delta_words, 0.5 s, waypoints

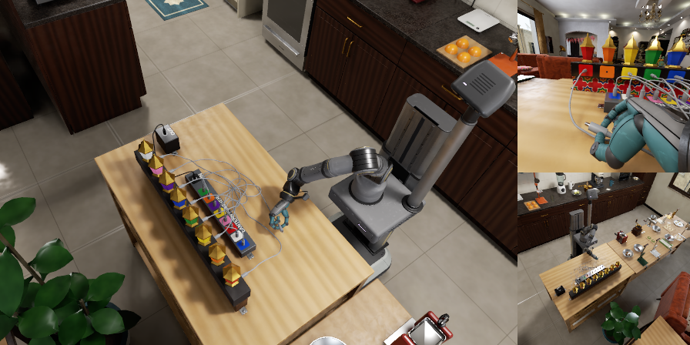R 160 1399 775, 16 72 -67, -93 -11 -35, 3, tips 15 27 90, 16 48 92, 6 38 54. Base. Camera 1444, 4 80 60, 100 -5 0

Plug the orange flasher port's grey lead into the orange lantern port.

R left 26 up 115 near 19 tipaway 1 cw 14 tipleft 3 close 3t501504499i501495497m500500500 B500500500
